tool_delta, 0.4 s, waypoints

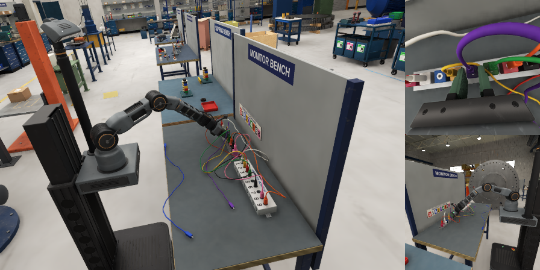R 83 789 1393, 70 70 13, 18 1 -98, 24. Base. Camera 853, -4 49 87, 100 8 0

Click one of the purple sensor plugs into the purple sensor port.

R516502457499498481501 B500500500
